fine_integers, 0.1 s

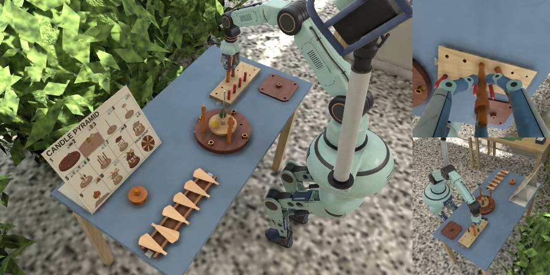R 560 -156 123, 0 0 -100, -26 -96 0, 17, tips 0 -15 147, 15 9 147, -16 9 147. Base. Camera -79 1065 1186, 34 -55 -76, -84 -54 1
55991,-15560,12336,31106,-4177,58,1748,0,-1495,14722,1493,880,14737,-1560,887,14681,0,0,0

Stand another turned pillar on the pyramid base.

55992,-15560,12336,31105,-4176,56,134,0,-961,14576,953,537,14539,-1068,596,14534,-2,-4,0
